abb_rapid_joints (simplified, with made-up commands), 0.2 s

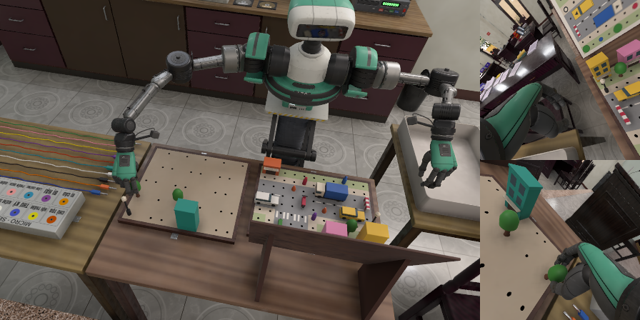R joints 96 70 -98 57 117 -49 -38, 588 -545 881, 0 0 -100, 97 26 0, 31, tips 15 22 124, 24 67 126, 7 68 125, -10 40 62, -21 40 56. L joints 107 97 -84 120 76 -72 34, 458 417 1024, 0 0 -100, -99 -17 0, 25, tips 15 -27 124, 24 -67 125, 7 -67 125, -10 -40 66, -22 -39 60. Torso joints 223. Base. Camera 1218 -101 1790, -68 -8 -73, -17 98 5
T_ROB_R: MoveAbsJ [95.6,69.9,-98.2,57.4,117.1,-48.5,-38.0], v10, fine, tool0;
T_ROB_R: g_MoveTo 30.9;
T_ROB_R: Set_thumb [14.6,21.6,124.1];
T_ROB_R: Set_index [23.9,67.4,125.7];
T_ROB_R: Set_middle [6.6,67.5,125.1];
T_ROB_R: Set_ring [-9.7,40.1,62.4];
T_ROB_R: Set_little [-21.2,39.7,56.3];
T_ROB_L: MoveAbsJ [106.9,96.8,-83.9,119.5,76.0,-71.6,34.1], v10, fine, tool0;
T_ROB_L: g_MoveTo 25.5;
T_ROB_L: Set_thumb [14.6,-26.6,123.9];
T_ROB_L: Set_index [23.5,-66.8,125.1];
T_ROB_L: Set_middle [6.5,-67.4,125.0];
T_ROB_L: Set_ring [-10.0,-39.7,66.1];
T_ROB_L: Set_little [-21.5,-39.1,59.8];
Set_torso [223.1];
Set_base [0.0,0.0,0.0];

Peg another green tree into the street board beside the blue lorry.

T_ROB_R: MoveAbsJ [97.3,70.6,-97.8,58.7,115.3,-50.0,-36.3], v80, fine, tool0;
T_ROB_R: g_MoveTo 16.1;
T_ROB_R: Set_thumb [15.8,33.8,121.4];
T_ROB_R: Set_index [22.8,58.4,123.8];
T_ROB_R: Set_middle [6.4,62.4,123.3];
T_ROB_R: Set_ring [-9.7,40.1,59.7];
T_ROB_R: Set_little [-20.2,40.2,54.7];
T_ROB_L: MoveAbsJ [106.9,96.8,-83.9,119.6,76.0,-71.6,34.1], v10, fine, tool0;
T_ROB_L: g_MoveTo 26.0;
T_ROB_L: Set_thumb [14.8,-26.2,123.9];
T_ROB_L: Set_index [23.5,-66.5,125.1];
T_ROB_L: Set_middle [6.6,-67.4,124.9];
T_ROB_L: Set_ring [-10.2,-39.7,65.7];
T_ROB_L: Set_little [-21.2,-39.2,59.4];
Set_base [0.1,-0.1,0.0];
